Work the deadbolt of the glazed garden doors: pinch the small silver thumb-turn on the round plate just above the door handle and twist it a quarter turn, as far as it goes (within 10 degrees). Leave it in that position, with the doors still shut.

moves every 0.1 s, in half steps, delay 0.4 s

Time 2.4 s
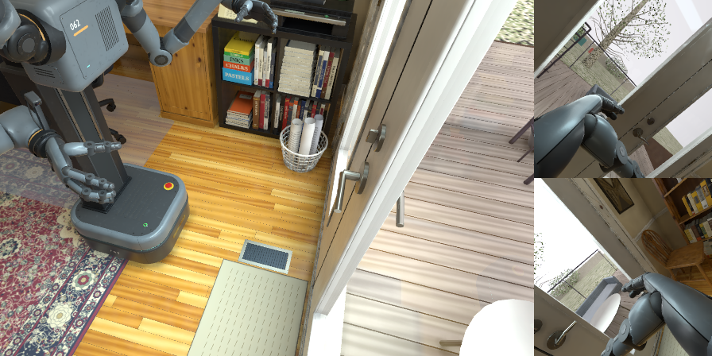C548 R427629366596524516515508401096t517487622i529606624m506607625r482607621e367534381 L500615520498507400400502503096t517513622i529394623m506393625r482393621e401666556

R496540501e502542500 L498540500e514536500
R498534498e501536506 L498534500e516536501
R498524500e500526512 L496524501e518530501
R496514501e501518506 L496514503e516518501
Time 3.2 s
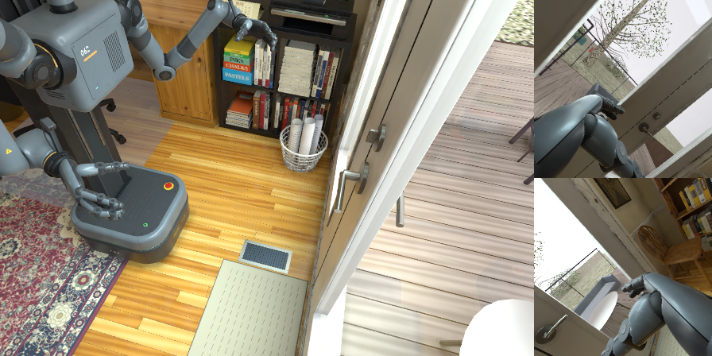C548 R427643366596524516515508401096t517487622i529606624m506607625r482607621e367548384 L500629520498507400400502503096t517513622i529394623m506393625r482393621e402682557

hold
R497502496498498500500t500503501i500497501m500497500r500497500
R507498481491494506500t500508502i499492501m500491500r501491500e529494515
R518492462480490514500t500511502i499489501m500488500r501488500e551486534
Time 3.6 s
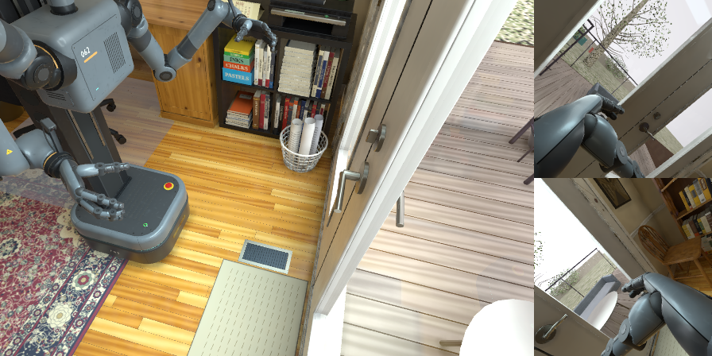C548 R427643366596524516515508401096t517487622i529606624m506607625r482607621e367548384 L500629520498507400400502503096t517513622i529394623m506393625r482393621e402682557

R531486446471488521500t500511501i499488500m500488500r501489500e550482542
R541482432466488528500t500511500i499489500m500488500r501488500e568484553
R547478421461490533500t500509499i499488500m500488500r501488500e584492562
R556478415460494536500t500510500i499488500m500488500r501488500
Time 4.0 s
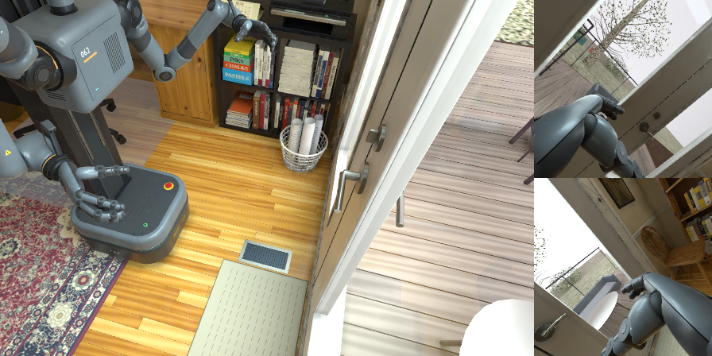C548 R428643363594528518518503402092t517492623i528600625m506601625r483601621e369548385 L500629520498507400400502503096t517513622i529394623m506393625r482393621e402682557

R560478416460498538500t500511500i500496500m500495500r500495500
R560476416460504538500t500504500i500496500m500495500r500495500
R563478418460508536500t500503500m500497500e572524542
R565480421460512536500t500498500i500499500m500499500e578536537
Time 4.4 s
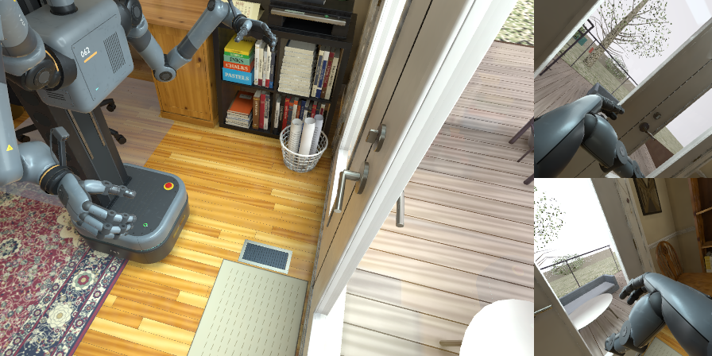C548 R438639347584552515528482406063t517506624i527585625m506586625r484585621e382544397 L500630520498507400400502502096t517513622i529394623m506393625r482393621e402682557

R570482425460514536500t500508499i500495499m500498499e584548540
R573484428459516534500t500502500i500499500m500499500e590562537
R578486433459520532500t500506500i500496500m500497500
R582486437459520532500t500499500i500501500m500500501
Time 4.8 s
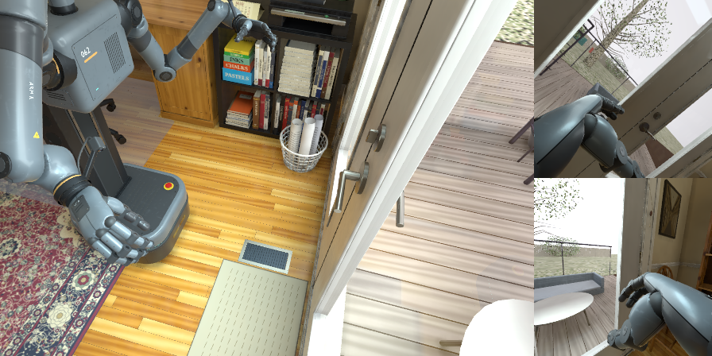C548 R454635325563577489533461414051t517512624i527579625m506579625r485579621e400548410 L500630520498507400400502502096t517513622i529394623m506393625r482393621e402682557

R588488444457520530500i500501500
R591490451454520526500m500501500
R597494464451518523500
R602496478449512519500
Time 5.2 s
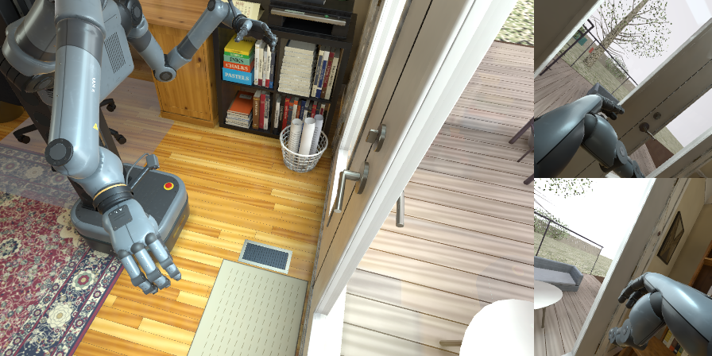C548 R471631309539582459535445424043t517517624i526576625m506578625r485579621e417562418 L500630520498507400400502502096t517513622i529394623m506393625r482393621e402682557

R604498502446506518500
R602498523444498514500
R594500546443490512500
R585502566443482512500e480660481
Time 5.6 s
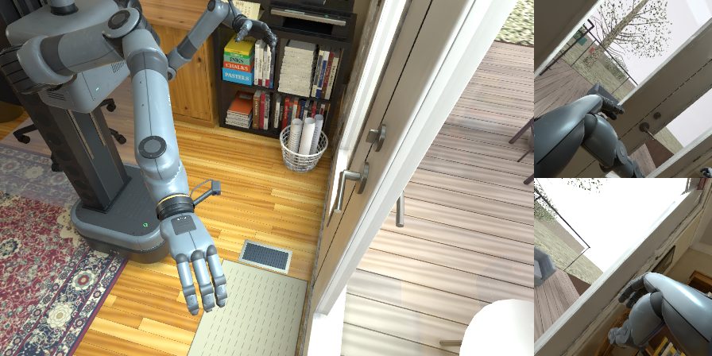C548 R492628299518567428538428442046t517515623i526578625m506579625r485579621e433592425 L500630520498507400400502502096t517513622i529394623m506393625r482393621e402682557

R573498578445476512500e470638479
R562500586449472513500
R552494588451468513500e458602469
R545492592454466514500e452594458
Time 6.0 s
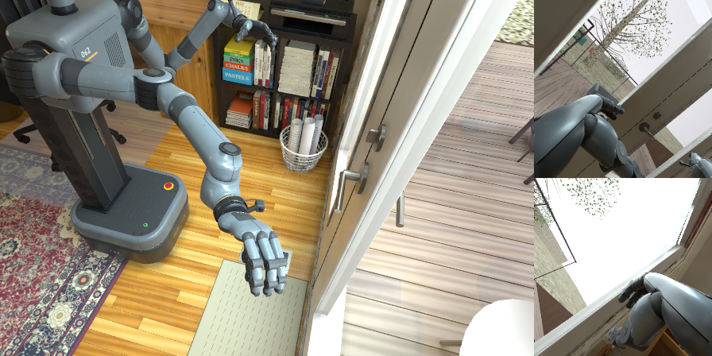C548 R513626307518535408548415478047t517515623i526578625m506579625r485579621e433627426 L500630520498507400400502502096t517513622i529394623m506393625r482393621e402682557

R539492595456466518500e448582448
R538488597459466520500e451566440
R534488598459464521500e456548433
R532486598461464523500e460530424
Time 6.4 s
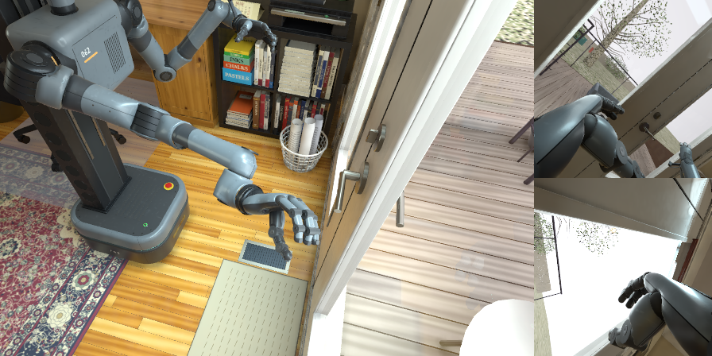C548 R527624327537505407557420519047t517515623i526578625m506579625r485579621e424650424 L500630520498507400400502503096t517513622i529394623m506393625r482393621e402682557

R530486598464464527500
R528484601464464529500
R528482601465464531500
R528482599467466532500
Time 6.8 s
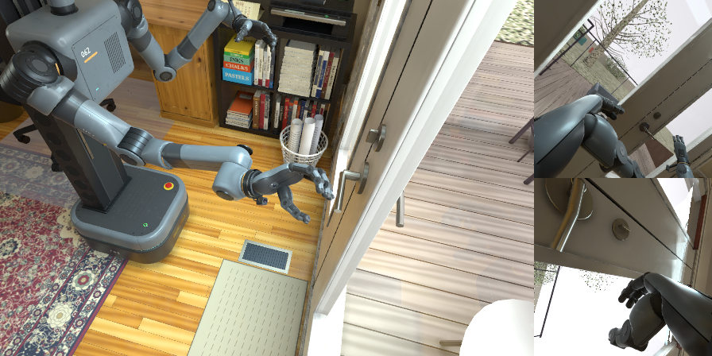C548 R534622345557488418560437550047t517515623i526578625m506579625r485579621e416661416 L500630520498507400400502503096t517513622i529394623m506393625r482393621e402682557

R524486589471472534500
R520488580477476532500
R518488568481480528500
R516490556484484525500
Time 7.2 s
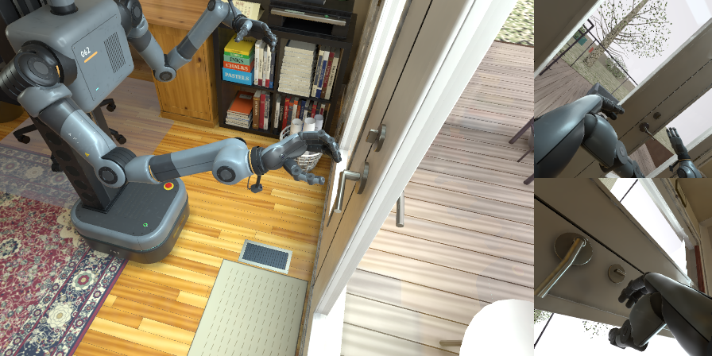C548 R543617371580485442553470580047t517515623i526578625m506579625r485579621e407661392 L500630520498507400400502503096t517513622i529394623m506393625r482393621e402682557

R512492545487488521500
R506494532493492516500
R499496518495494509500
hold
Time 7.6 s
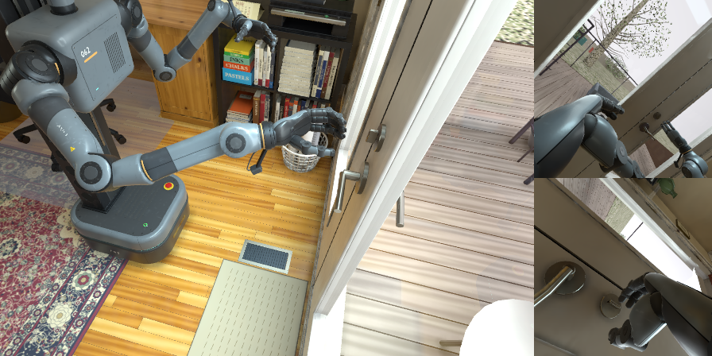C548 R548616387589495455545493589047t517515623i526578625m506579625r485579621e408644378 L500630520498507400400502502096t517513622i529394623m506393625r482393621e402682557

R496502503
hold
R498500502t500503500i500497500m500496500r500496500
R509500503t500505500i500495500m500495500r500495500
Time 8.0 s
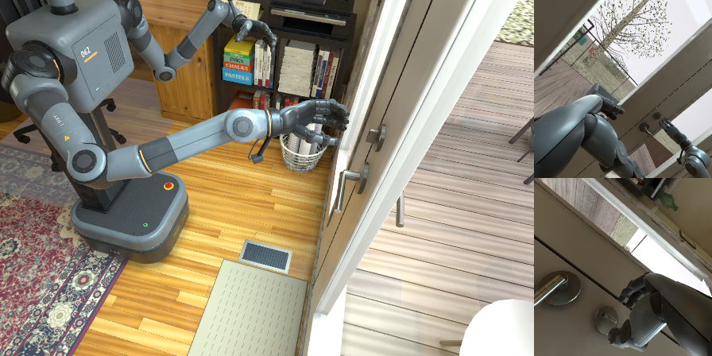C548 R549615391591499458542500591047t517515623i526578625m506579625r485579621e409637375 L500630520498507400400502503096t517513622i529394623m506393625r482393621e402682557

R520498500m500495500r500495500
R533498500t500504500i500495500m500495500r500495500
R538498499t500504500i500495500m500495500r500495500
R536500500i500495500m500495500r500495500
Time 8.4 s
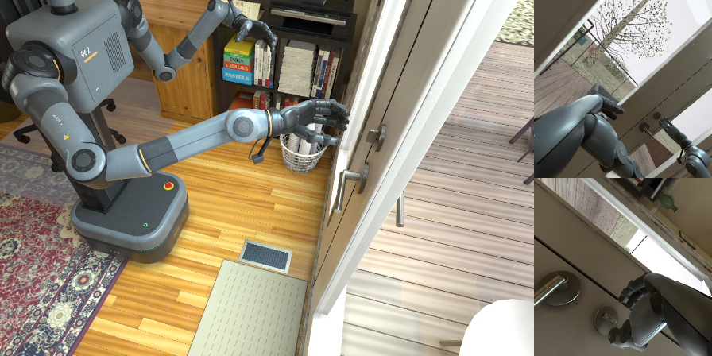C548 R551615390591500459541500591042t517518623i526576625m506576625r485576621e410636375 L500630520498507400400502503096t517513622i529394623m506393625r482393621e402682557

R532500498500498502500t500504500i500495500m500495500r500495500
R526502499t500504500i500495500m500495500r500495500
R515500495t500504500i500495500m500495500r500495500
R506502501t500504500i500495500m500495500r500494500
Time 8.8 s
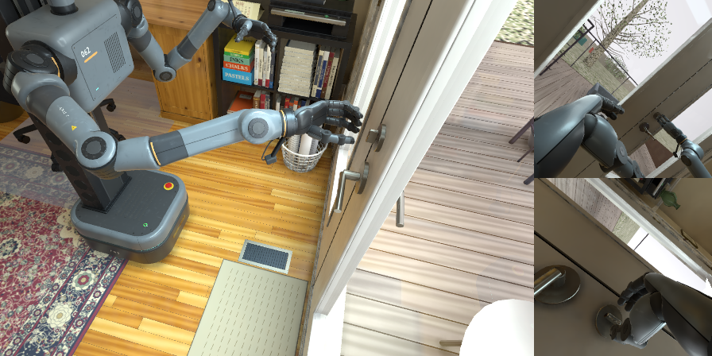C548 R560614390591500459541500591031t517522623i526570625m506570625r485570621e416629379 L500630520498507400400502502096t517513622i529394623m506393625r482393621e402682557

R500502502t500504500i500495500m500495500r500494500
R495502505t500504500i500495500m500495500r501494500
R493504507t500504500i500495500m500495500r501494500
Rt500505500i500495500m500495500r501494500
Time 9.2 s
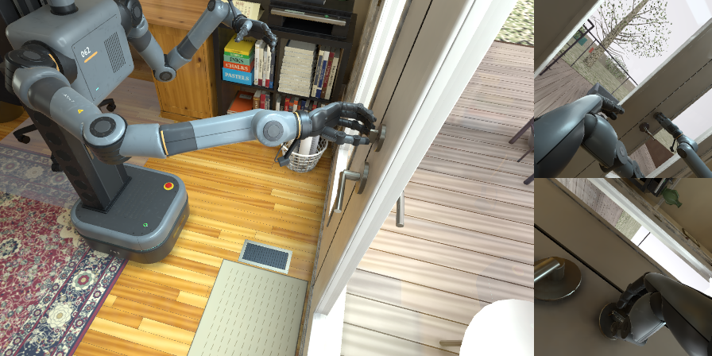C548 R565614389592500460540500592022t517526624i525564625m506564625r486564621e420621382 L500630520498507400400502502096t517513622i529394623m506393625r482393621e402682557

Rt500505500i499495500m500495500r501494500
R489506508t500505500i499494500m500494500
R489506506504500499500t500503500i500496500m500500499
R489504506511500496500t501514495i499492496m500496497r500497499
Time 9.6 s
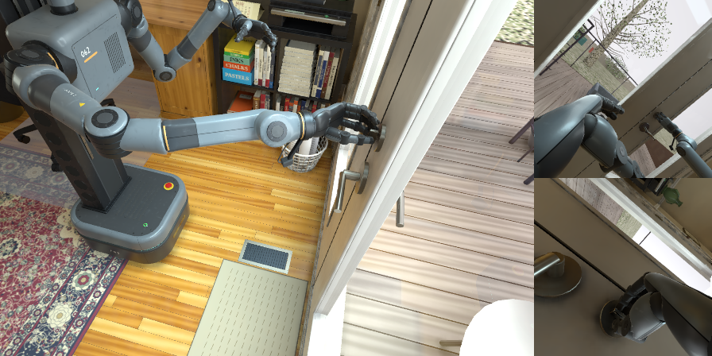C548 R567614388592500460540500592010t517531624i524558625m506557625r487556621e422618383 L500630520498507400400502503096t517513622i529394623m506393625r482393621e402682557

R491504506521500494500t503527488i499486492m500492495
R489504508531500492500t505534483i498481490m500488495r500498500
R490504510543500488500m500488495
R490502512556502484500m500487494r500499500
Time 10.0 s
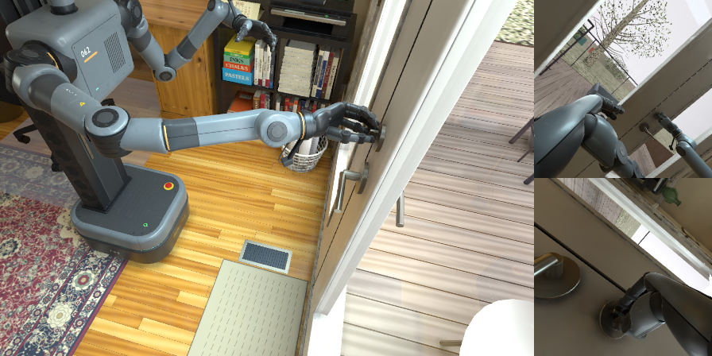C548 R567613388592501460540496592005t517534624i524555625m506556625r487552621e422619383 L500630520498507400400502502096t517513622i529394623m506393625r482393621e402682557

R490502510568502482500
R490502510576500480500
R490502510580500480500
R492502510580502480500e518522556
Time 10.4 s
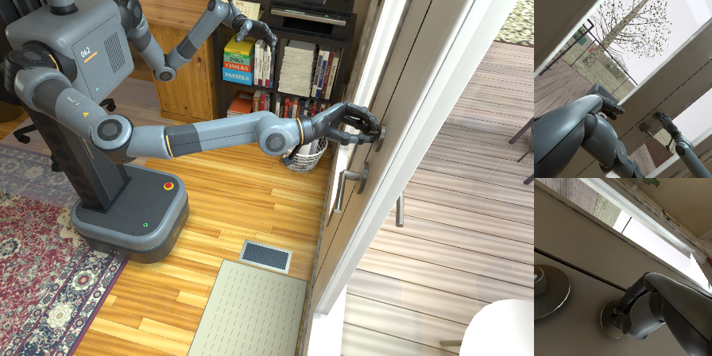C548 R567613388592506461538464585003t516536623i524554624m506556625r487550621e422629388 L500630519498507400400502503096t517513622i529394623m506393625r482393621e402682557

R492502510580502480500e517510552
R491502508576502480500
R491504508572500481500
R491504508564500485500
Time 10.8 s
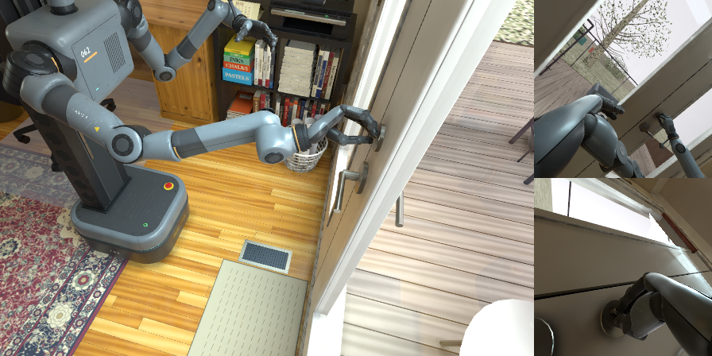C548 R567613387594513467529418549003t516536623i524554624m506556625r487549621e424640398 L500630520498507400400502503096t517513622i529394623m506393625r482393621e402682557

R492504510555500488500
R492504510539500493500
R494504509526500495500
R494504509514500498500
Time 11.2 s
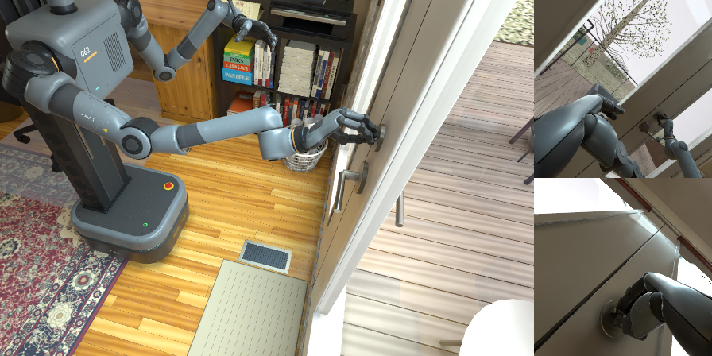C548 R567613387596515475516401499002t516537623i524555624m506556625r487549621e426642408 L500630520498507400400502502096t517513622i529394623m506393625r482393621e402682557

hold
Rt508531485m500484492
hold
Re504482489
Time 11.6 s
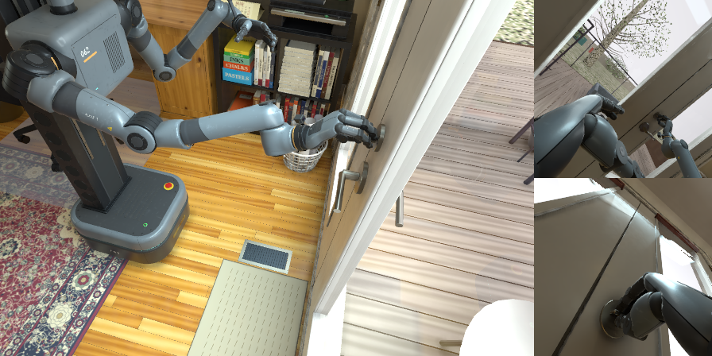C548 R567613387596515478510403478003t515537623i524554624m506558625r487549621e427642411 L500630520498507400400502502096t517513622i529394623m506393625r482393621e402682557

Re504480479
Re504478475
R493504507e504474477
Rt508528488i499483493m500486494e504472477
R493504505495498505500t504513495i499492497m500493497
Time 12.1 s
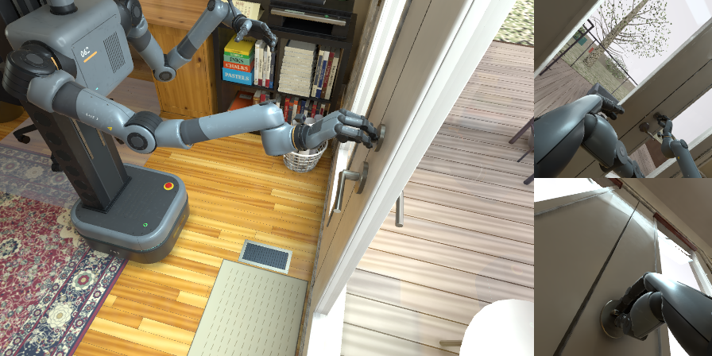C548 R567613387596515478510403478003t515537623i524554624m506558625r487549621e427642409 L500630520498507400400502503096t517513622i529394623m506393625r482393621e402682557

R493504507487498506500t500499500i500501500m500500501
R493504507483498507500m500501500r500501500
R491504508483498507500t500499500i500501500m500502500r500502500
R491502508489500504500t500498500i500501499m500502499r500503500
